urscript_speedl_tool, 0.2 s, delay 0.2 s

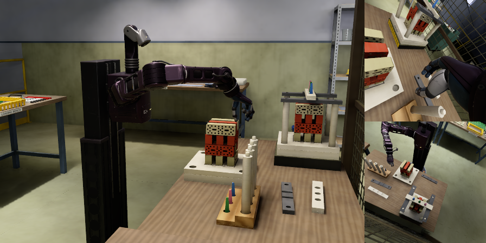R 238 301 1456, 0 100 0, 95 0 30, 34, tips 12 16 104, 19 63 105, 6 63 105, -8 34 55, -18 32 50. Base. Camera 586, 0 21 98, 100 0 0

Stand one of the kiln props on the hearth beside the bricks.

speedl(in_tool([-0.148, 0.012, 0.020, 0.01, 0.03, 0.68]), a=5)
rq_move(145)
set_thumb([0.000, 0.000, 0.000])
set_index([0.000, 0.000, 0.000])
set_middle([0.000, 0.000, 0.000])
set_ring([0.000, 0.000, 0.000])
set_little([0.000, 0.000, 0.000])
set_base([0.000, 0.000, 0.00])
